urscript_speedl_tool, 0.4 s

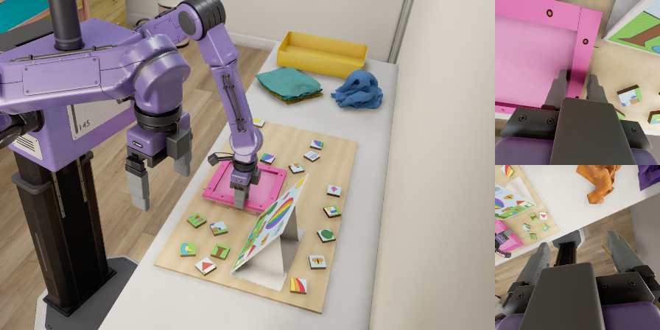R -103 525 606, 0 100 0, -53 0 -85, 94. L 49 943 1037, 0 100 0, -30 0 -96, 35. Base. Camera 1781, 4 62 78, 100 -7 0

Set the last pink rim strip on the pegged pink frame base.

speedl(in_tool([0.000, 0.000, 0.000, 0.00, 0.00, 0.00]), a=5) # right
rq_move(0) # right
speedl(in_tool([-0.004, -0.002, -0.008, 0.00, 0.00, 0.00]), a=5) # left
rq_move(159) # left
set_base([0.000, 0.000, 0.000])
